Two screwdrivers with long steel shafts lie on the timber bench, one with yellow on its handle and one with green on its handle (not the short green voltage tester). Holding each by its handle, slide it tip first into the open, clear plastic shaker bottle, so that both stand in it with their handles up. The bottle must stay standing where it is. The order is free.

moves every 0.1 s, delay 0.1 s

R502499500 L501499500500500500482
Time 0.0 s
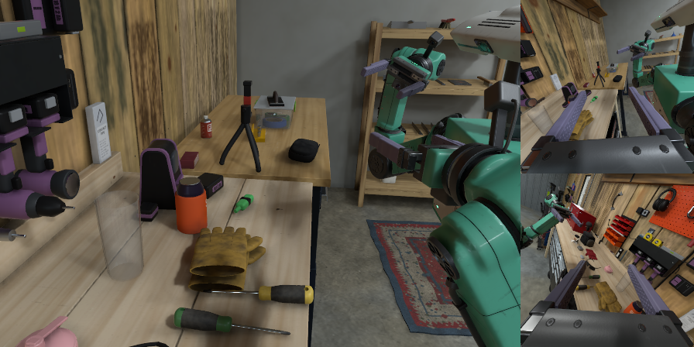C522 R562537470433507426430460560080e592602531 L549542390487506599599506513080e587604332

L491501502
R501500500 L474503506500499499500
L459507508501497496500
L451512509501494493500
L448517509501492490500
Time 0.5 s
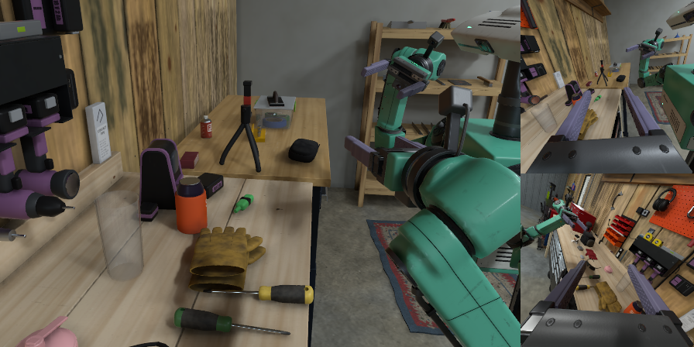C522 R562537470433507426430460560080e592602531 L536545392485506599599502515062e585601331

L449521509500491489500
L452524509499490487500
L453527508498489485500
L457529507497489484500
L461529507496489484500
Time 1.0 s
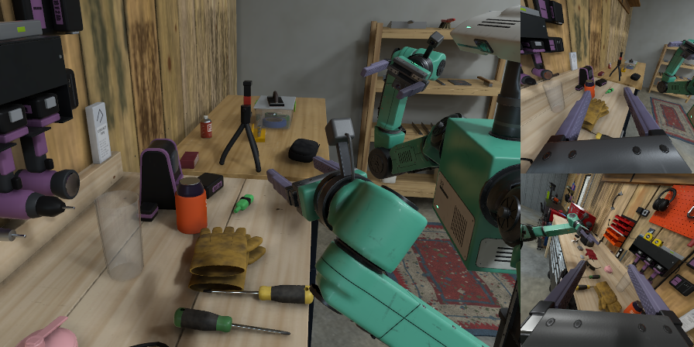C522 R562537470433507426430460560080e592602531 L510558397472514595593479530062e582595328

L466529507494489485500
L469528505493489485500
L473528503492489485500
L476527502491490486500
L479526502489490487500
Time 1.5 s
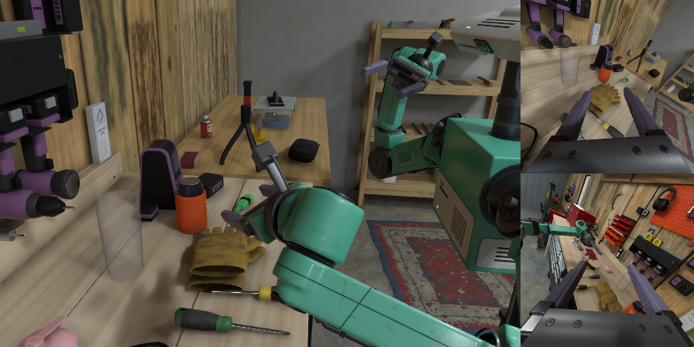C522 R562537470433507426430460560080e592602531 L492573400462534586577460550062e578584326

L481525502488490487500
L483524501488490488500
L485524501487491488500
L487523500487491489500
L489522500486491490500
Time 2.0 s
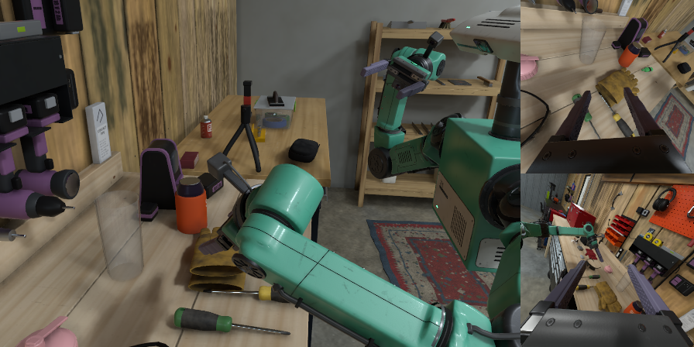C522 R562537470433507426430460560080e592602531 L482587401460561569557457570062e566582332

L491521499486491490500
L491520498485490491500
L492519498485490492500
L493519498485490493500
L494518498485491493500
